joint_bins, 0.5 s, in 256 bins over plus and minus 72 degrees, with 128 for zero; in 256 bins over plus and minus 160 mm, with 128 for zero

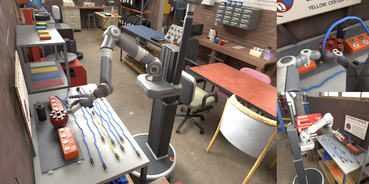R joints 24 51 52 121 64 -75 72, 720 101 160, 85 -18 -50, -28 -95 -14, 7, tips 0 -18 158, 30 127 155, 0 13 160, -30 125 156. Torso joints 844. Base. Camera 764 1181 904, -39 -77 -50, -91 41 7

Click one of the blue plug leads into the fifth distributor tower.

143 139 115 120 53 138 131 0 128 128 128 128 128 128 128 128 128 128 128 128 128 128 128 128
